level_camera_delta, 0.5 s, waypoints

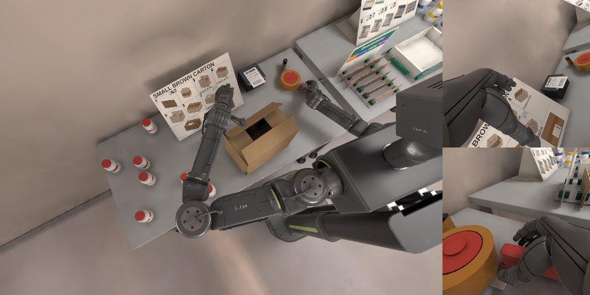R 381 1028 696, -42 72 55, 79 0 61, 52, tips 13 7 105, 17 72 105, 3 71 105, -10 71 102, -23 72 92. L -22 720 433, 5 94 34, -13 34 -93, 81, tips 13 10 103, 18 -89 104, 4 -89 106, -11 -90 102, -23 -87 86. Base. Camera 1061, -7 95 32, 100 8 0

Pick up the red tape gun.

R500500500500500500484t500508500i500491500m500490500r500490500l500492500 L500500500500500500500t500500500i500500500m500500500r500500500l500500500 B500500500
